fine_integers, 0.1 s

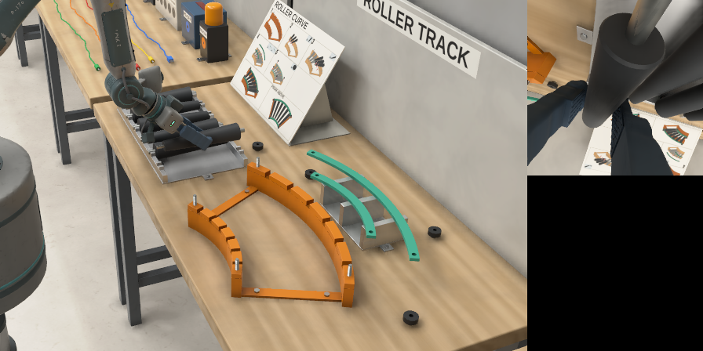R 614 -20 936, 72 -16 -67, 21 98 -1, 35. Base. Camera -338 -1369 1838, 56 64 -52, 77 -64 3
61422,-1952,93618,2472,22991,-1169,3478,0,0,0

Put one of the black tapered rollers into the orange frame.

60858,-5102,95996,1912,23055,-773,2000,-1,1,0
